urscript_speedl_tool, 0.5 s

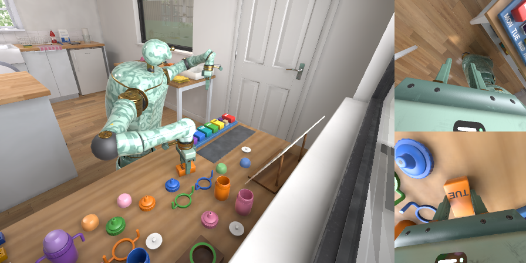R -32 588 658, 0 100 0, -45 0 90, 44. L 89 429 1345, 0 100 0, -17 0 -99, 39. Base. Camera 1411, 2 51 86, 100 -4 0

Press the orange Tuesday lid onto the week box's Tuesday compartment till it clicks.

speedl(in_tool([-0.025, 0.018, -0.091, 0.00, 0.00, 0.05]), a=5) # right
rq_move(176) # right
speedl(in_tool([0.000, 0.000, 0.000, 0.00, 0.00, 0.00]), a=5) # left
rq_move(165) # left
set_base([0.000, 0.000, 0.000])
